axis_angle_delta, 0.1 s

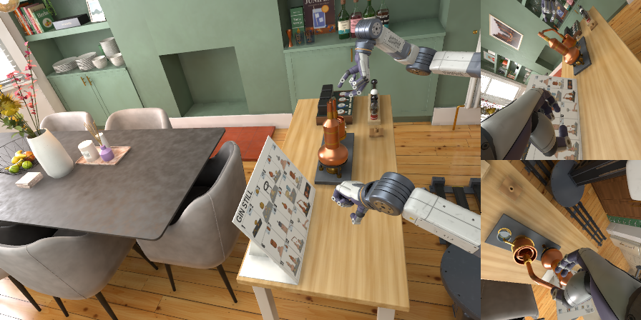R 615 -219 315, 77 25 -59, -63 41 -66, 28, tips 15 25 124, 24 68 126, 6 68 125, -10 40 66, -21 39 60. L 583 325 211, 35 -1 -94, -39 91 -15, 16, tips 17 -25 106, 17 -68 107, 6 -43 74, -10 -40 66, -21 -39 60. Base. Camera 542 976 899, 36 -74 -58, -93 -29 -21

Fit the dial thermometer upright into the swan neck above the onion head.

right position: -0.5 -0.2 0.3; rotation: -0.09 0.91 0.40 0.2; gripper: 2.8; thumb: 0.0 0.0 0.0; index: 0.0 0.0 0.0; middle: 0.0 0.0 0.0; ring: 0.0 0.0 0.0; little: 0.0 0.0 0.0
left position: 0.0 0.0 0.0; gripper: 1.6; thumb: 0.0 0.0 0.0; index: 0.0 0.0 0.0; middle: 0.0 0.0 0.0; ring: 0.0 0.0 0.0; little: 0.0 0.0 0.0
base: 0.0 0.0 0.0
